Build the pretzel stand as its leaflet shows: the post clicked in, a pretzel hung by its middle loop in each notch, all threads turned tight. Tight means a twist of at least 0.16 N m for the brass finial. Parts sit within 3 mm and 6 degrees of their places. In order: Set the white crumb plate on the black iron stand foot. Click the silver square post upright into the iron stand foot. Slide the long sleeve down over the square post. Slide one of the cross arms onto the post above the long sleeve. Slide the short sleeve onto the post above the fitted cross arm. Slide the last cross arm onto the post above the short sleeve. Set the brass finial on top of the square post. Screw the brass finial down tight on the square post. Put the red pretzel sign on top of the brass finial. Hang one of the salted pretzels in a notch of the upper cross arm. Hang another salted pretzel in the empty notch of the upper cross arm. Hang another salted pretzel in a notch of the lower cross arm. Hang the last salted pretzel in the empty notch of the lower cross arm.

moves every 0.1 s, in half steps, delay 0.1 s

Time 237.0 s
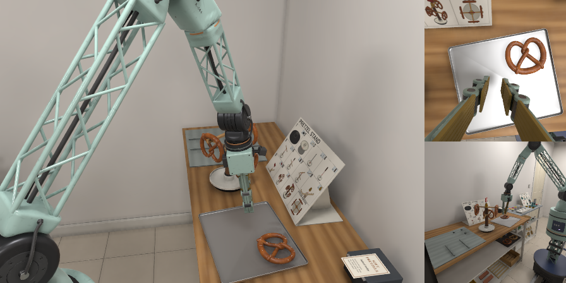C528 R530685474520598498494499400029e474497437

R509508490498492486500
R509508490498492486500
R508506492499492487500
R508506494499492487500
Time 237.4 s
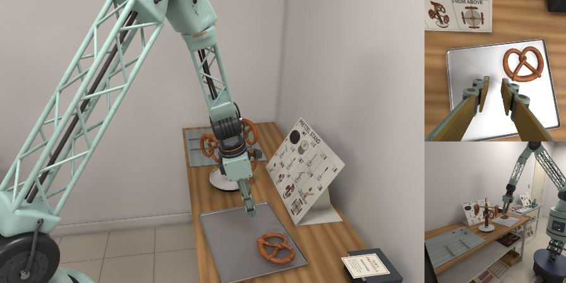C528 R532686472529596500500499400029e474498438

R508506492500492489500
R508506492500492489500
R509504490500494489500
R509506492502494488500
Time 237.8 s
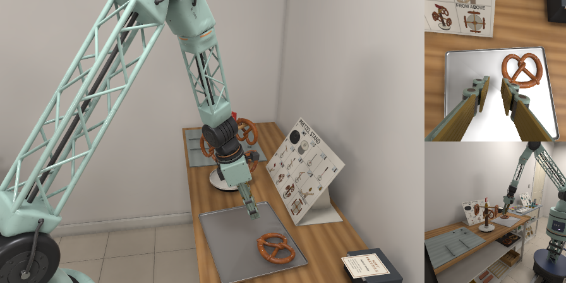C528 R534688470536593501506499400029e474498439

R513506490501492487500
R513508490501490487500
R516508491503490486500
R519510488504488483500
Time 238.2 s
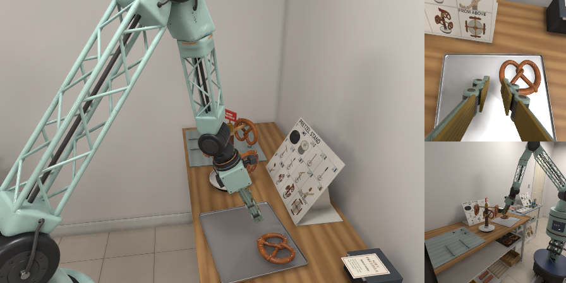C528 R537689468544589505513500401029e476500440

R520510485503486481500
R521512478504486479500
R522514475506484478500
R515510485505488482500
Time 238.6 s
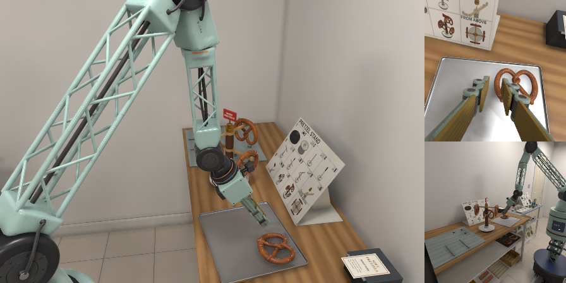C528 R541692464556582514524500403029e483505441

R505504496
hold
hold
hold
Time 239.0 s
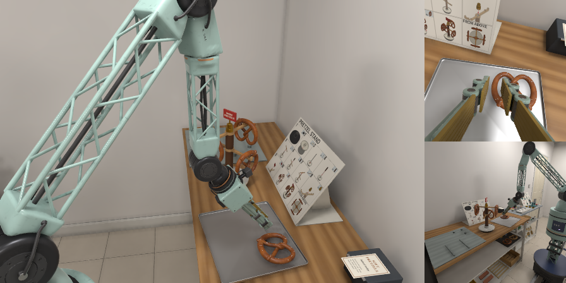C528 R542692463558580516526500403029e484507442

hold
R510524502
R519548505
R524556505
R519546503
